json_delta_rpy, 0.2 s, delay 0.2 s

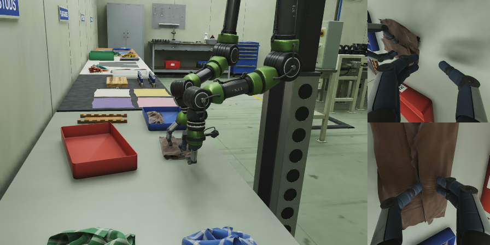R 379 15 845, 38 0 -93, 93 -1 38, 28, tips 0 -22 145, 12 23 147, -12 23 147. L 369 203 874, 0 -59 -81, 0 81 -59, 40, tips 0 29 146, 12 -28 147, -12 -28 147. Base. Camera 637 1257 1316, -22 -93 -29, -98 21 4

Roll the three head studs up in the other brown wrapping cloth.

{"right": {"position": {"x": -3.5, "y": 0.0, "z": -1.0}, "grip": 0.25}}
